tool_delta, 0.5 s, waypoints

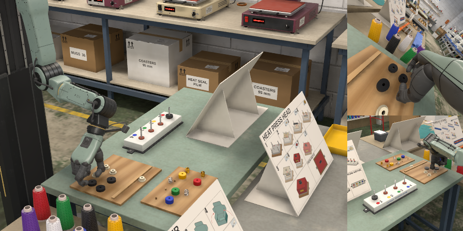R -302 968 1492, 0 100 -1, -53 0 -85, 25, tips 22 25 129, 22 87 130, 8 53 90, -14 49 80. Base. Camera 988, -1 43 90, 100 2 0

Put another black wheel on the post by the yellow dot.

R500500513500500516500t500500500i500500500m500500499r500500500 B500500500
